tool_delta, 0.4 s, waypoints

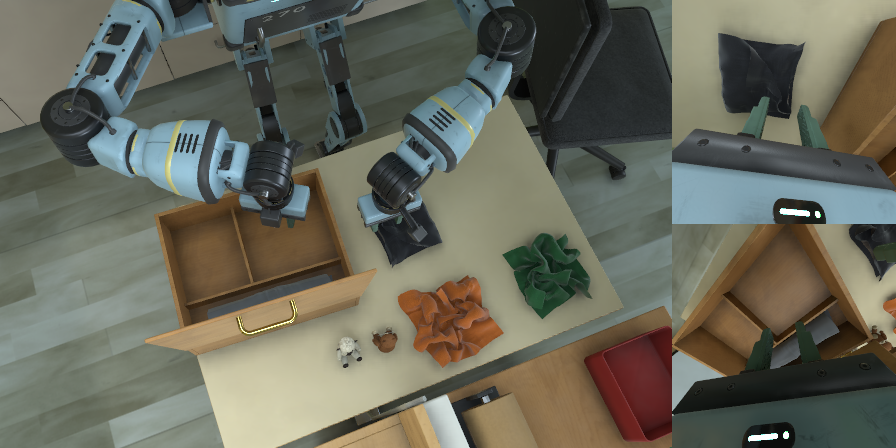R -93 1043 385, 0 100 -1, 98 0 -18, 32. L 112 1142 417, 2 100 0, -94 2 -34, 41. Base. Camera 2017, 1 94 34, 100 -1 0

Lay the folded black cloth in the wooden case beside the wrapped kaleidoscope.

R500501500500500499500 L501494492500500498500 B500500500
